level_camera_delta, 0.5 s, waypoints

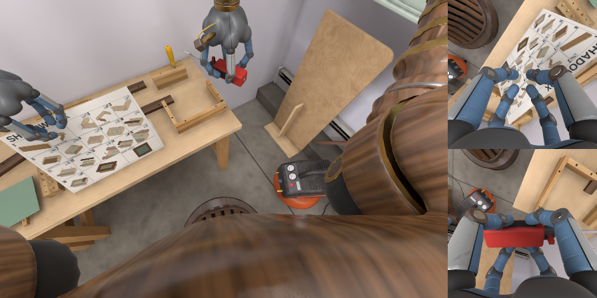R 9 395 467, 1 100 -1, -17 1 99, 46, tips 0 -36 177, 30 -9 175, -10 29 173, -34 6 175. L -501 416 261, 0 100 0, -90 0 -44, 27, tips 0 23 179, 23 0 179, 0 -23 178, -24 0 179. Base. Camera 743, 0 91 42, 100 0 0

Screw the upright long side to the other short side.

R501499500500500500485t502530484i464509476m509465476r538487474 L501500500500500500501t500500500i500500500m500499500r500500500 B509494349
